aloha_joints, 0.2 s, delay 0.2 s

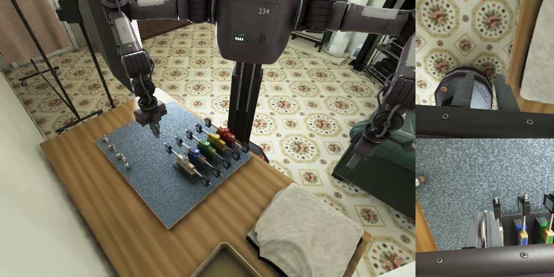R joints 95 66 -111 107 -69 -2 73, 443 -307 916, 4 7 -100, -84 54 0, 4. L joints 111 75 -127 99 -72 3 -9, 427 430 928, 0 0 -100, 85 -53 0, 29. Torso joints 774. Base. Camera 1007 43 1542, -67 -16 -73, -24 97 0
[1.934, 1.309, -2.212, 1.729, -1.265, 0.044, -0.165, 0.26, 1.661, 1.155, -1.936, 1.871, -1.211, -0.028, 1.272, 0.03, 0.774, 0.000, 0.000, 0.000]

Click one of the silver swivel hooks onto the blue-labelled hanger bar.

[1.930, 1.309, -2.214, 1.729, -1.260, 0.043, -0.165, 0.26, 1.605, 0.941, -1.886, 1.920, -1.178, -0.074, 1.521, 0.00, 0.776, 0.000, 0.000, 0.000]
